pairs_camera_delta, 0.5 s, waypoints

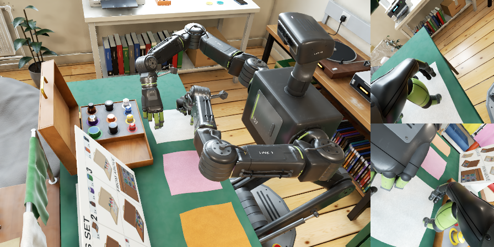R -115 -11 1185, -7 73 68, 28 67 -68, 44, tips 15 17 124, 24 77 125, 6 77 125, -10 40 66, -22 39 59. L 18 -25 1222, -7 72 69, 29 68 -68, 44, tips 15 -17 124, 24 -77 126, 6 -77 125, -10 -40 66, -21 -39 60. Base. Camera 1635, 8 -72 -69

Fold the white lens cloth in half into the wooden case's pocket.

R: position x=-1 y=+6 z=+6 grip=-1 thumb thumb_x=+0 thumb_y=+0 thumb_z=+0 index index_x=+0 index_y=+0 index_z=+0 ring ring_x=+0 ring_y=+0 ring_z=+0 little little_x=+0 little_y=+0 little_z=+0 | L: position x=+0 y=+4 z=+3 rotation rx=+0.0 ry=+0.0 rz=+0.0 grip=-1 thumb thumb_x=+0 thumb_y=+0 thumb_z=+0 index index_x=+0 index_y=+0 index_z=+0 middle middle_x=+0 middle_y=+0 middle_z=+0 ring ring_x=+0 ring_y=+0 ring_z=-1 little little_x=+0 little_y=+0 little_z=+0 | base forward=+0 left=+0 turn_left=+0.0
